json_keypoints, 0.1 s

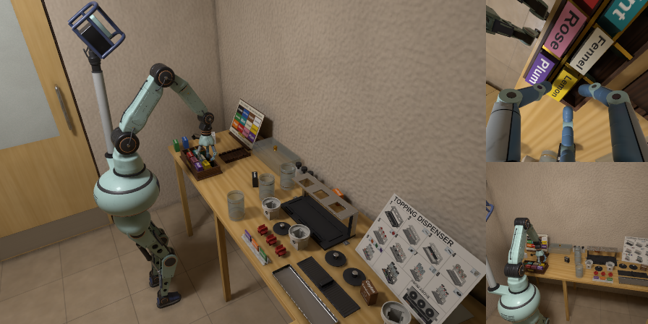R 419 10 99, -9 -7 -99, 99 10 -10, 45, tips 0 -36 147, 23 16 145, -24 16 145. Base. Camera -160 -1641 1130, 38 76 -53, 88 -47 -5
{"arm": {"points": [430.5, 18.1, 218.2, 387.0, 6.9, 102.3, 451.6, 13.3, 95.8], "thumb": [0.0, -35.6, 146.9], "index": [23.3, 15.8, 145.3], "middle": [-23.5, 15.6, 145.4]}, "base": [0.0, 0.0, 0.000]}

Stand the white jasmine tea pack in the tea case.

{"arm": {"points": [444.5, 43.2, 243.3, 403.1, 22.4, 127.5, 465.2, 49.9, 120.5], "thumb": [0.0, -32.5, 146.9], "index": [26.9, 16.0, 146.7], "middle": [-27.5, 16.6, 146.4]}, "base": [-0.1, 0.0, 0.000]}
